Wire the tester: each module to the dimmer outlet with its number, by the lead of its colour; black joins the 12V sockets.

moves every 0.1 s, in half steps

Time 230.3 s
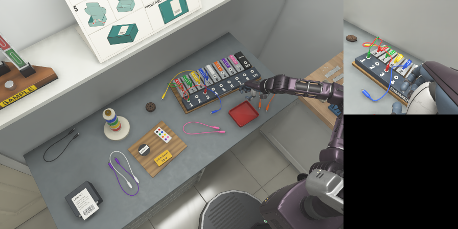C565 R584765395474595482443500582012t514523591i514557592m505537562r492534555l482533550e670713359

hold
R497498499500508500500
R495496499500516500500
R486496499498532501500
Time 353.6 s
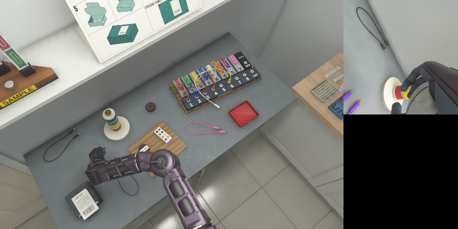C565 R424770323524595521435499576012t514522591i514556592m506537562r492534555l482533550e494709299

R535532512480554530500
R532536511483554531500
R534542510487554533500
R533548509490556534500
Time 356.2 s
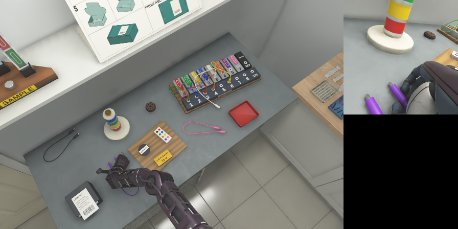C565 R428816329466593514539500592012t514522591i514556592m506537562r492534555l482533550e487736288

R501498497
Rt500505500i500495500
hold
Ri501495500
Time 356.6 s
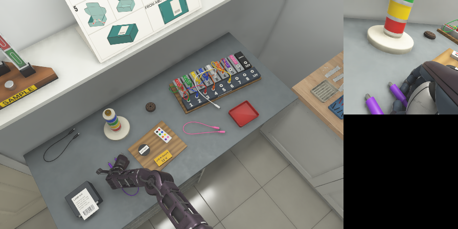C565 R428816329466593514539500592006t514526591i515552592m506537562r492534555l482533550e487736288

Ri501495500
Ri501495500
Rt500499499i500498499
Rt500502498i500497498m500500498r500500498l501500498
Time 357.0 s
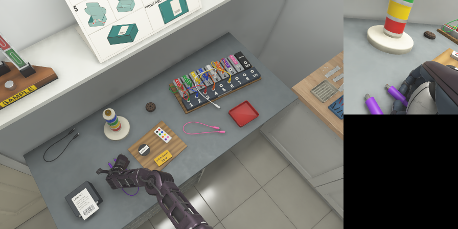C565 R428816329466593514539500592005t514526591i515549592m506537562r492534555l482533550e487736288

Rt501505497i501496497m500500497
Rr500500498
Rt501507498i501494498m500500497r500500498l501500498
R502496499r500500498
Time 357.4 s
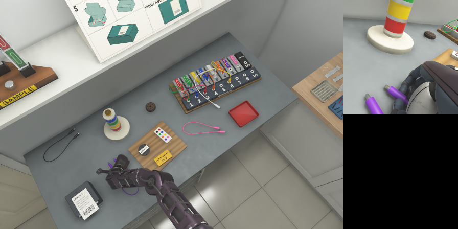C565 R428816329466593514539500592003t514528589i516548591m506537558r492534552l483533547e487736288

R502492499m500500497r500500498l500500498
R502486499i501493497r500500498l500500498
R501482497t501506498i501493496m500500497r500500498
R501484497r500500498l500500498
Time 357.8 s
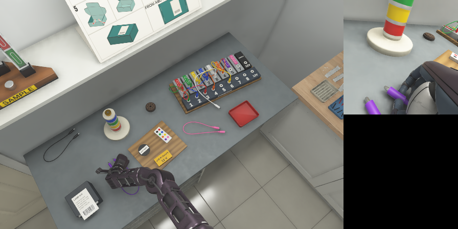C565 R428814329466593514539500592002t514528590i515548592m506537555r492534550l482533545e488735289

hold
Rm500501498r500501498l500501498
hold
hold
R502486499500494496500t503513494i503488492m500500501r499501500l500501500
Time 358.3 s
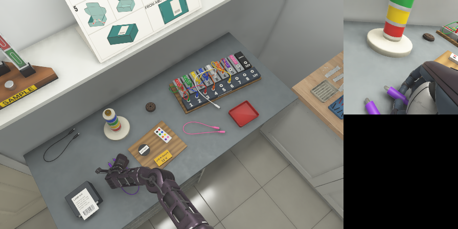C565 R428813329466593514539500592003t514528590i515548592m506538553r492535548l482534543e488734289

R502470499497486490500t504521488i505481486
R499440498496472481500t505524484i506478482
R499418498494460474500t504523485r500501499e519438537
R496400498494452466500i506478482m500500499
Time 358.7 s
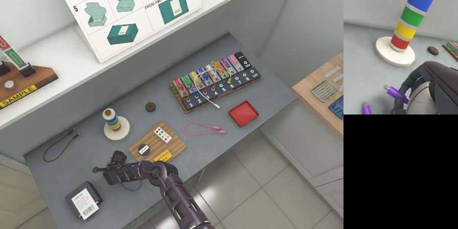C565 R428802329477597506520499598000t515530589i515547591m506538554r491536548l482535543e491727294

R495394496496448461500
R493392492498448462500
R493392492501446462500
R492392491506446462500
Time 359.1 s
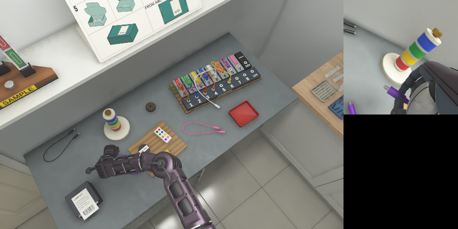C565 R427782328501600502486499599000t515530589i515548591m506538553r491536547l482535543e494715299

R494392490510446462500
R492392486513448462500e498442504
R494392485516448463500
R493394483518448464500
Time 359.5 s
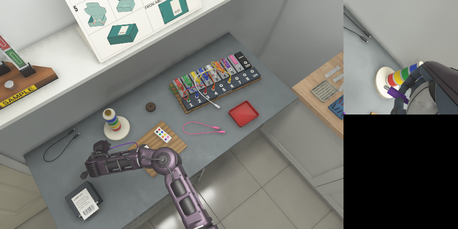C565 R427764327520597512457498590000t515530590i515548591m506538553r491536547l482535543e495705300

R494394482519446466500e500426496
R494394482523446468500e501424495
R495392480527448470500e511432496
R496394477529448474500e513456499
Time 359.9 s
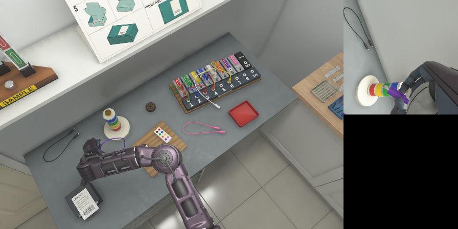C565 R426745325532588535428498570000t515530590i515548591m506538553r491536547l482535543e496693299

R496392477530448476500e521454500
R496396477532448479500e523458500
R495396475534448483500e529462502
R497398474536446486500
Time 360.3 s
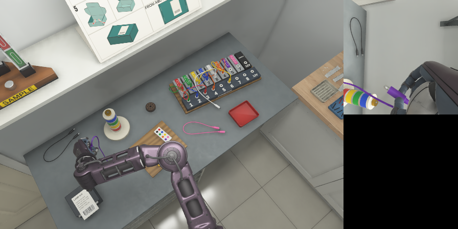C565 R424722321525572565407498537000t515530590i515548591m506538553r491536547l482535543e500685299

R498402473535446489500
R500416468532444491500i506477481l500500499
R500434461525442495500
R499452443518438499500
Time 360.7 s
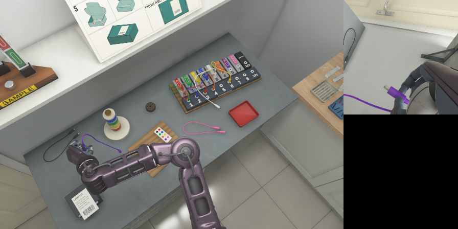C565 R423707316500557582400499500000t515530590i515548592m506538553r491536547l482535542e508683301

R498468425512436500500
R494480399510436501500
R492484380508436502500
R489488363508438502500
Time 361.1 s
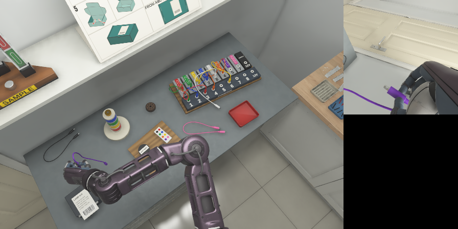C565 R421702297465551579409500460000t515530590i515547592m506538553r491536547l481535542e515685304

R489490354506438503500e496492498
R487496350507440505500e486480492
R487498350506440506500
R486500353506438506500
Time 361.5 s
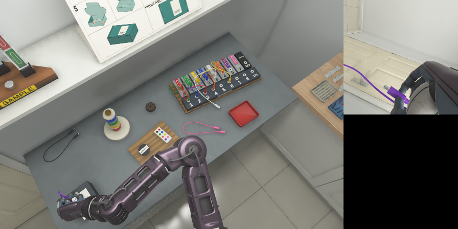C565 R417701269436545562431500428000t515530590i515547592m506538553r491536547l481535542e512682302

R486502357503436505500
R486504369503436505500
R487508383502436508500e473492490
R489510407502436508500
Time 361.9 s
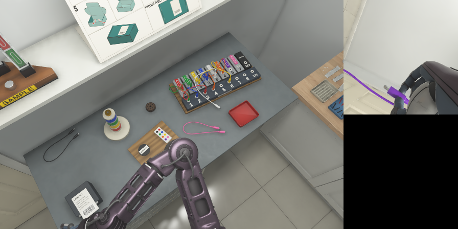C565 R414702245414541532465501406000t515530590i515547592m506538553r491536547l481535542e506680300

R493510432501440506500
R496508458500452504500
R498504476499468505500
R498500489499484503500
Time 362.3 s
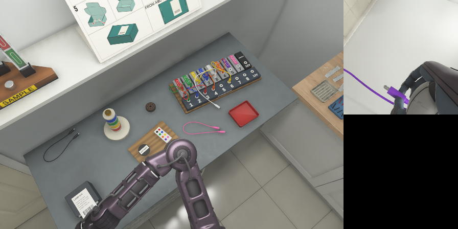C565 R413703237407537507493500400000t515530590i515547592m506538553r491536547l481535542e505678299

Re503498501
hold
hold
hold
